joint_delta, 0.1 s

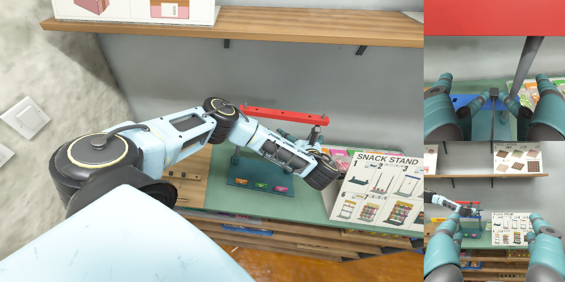R joints 53 138 -88 127 28 59 142, 331 -379 473, 74 67 -5, 67 -74 0, 112, tips 19 -66 131, 19 66 131, -19 66 131, -19 -66 131. L joints 70 17 -99 79 10 -94 -159, 628 156 256, 74 54 -40, 59 -81 -1, 112, tips 18 75 127, 19 -75 127, -19 -14 133, -19 13 132. Torso joints 874. Base. Head 48 50. Camera 104 56 749, 43 48 -77, 74 -67 0

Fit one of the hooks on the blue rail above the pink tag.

R500499499498500501500500t500500499i500500499r500500500 L499503498501497505502500t500500500i500500500m500513495r500486494 B500500500
